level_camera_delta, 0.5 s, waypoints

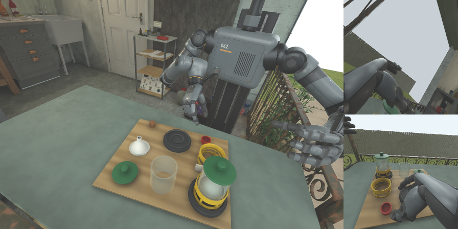R 150 376 497, 39 84 -38, -67 -2 -75, 39, tips 17 8 124, 27 84 125, 6 44 75, -13 40 67. L 282 214 259, -95 1 31, 29 39 87, 96, tips 17 13 122, 29 -106 124, 6 -107 125, -18 -107 121. Camera 1286, 6 60 80, 100 -9 0

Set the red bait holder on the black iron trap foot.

R529541476517492508501t500499500i500501500m500500501r500501500 L500500500
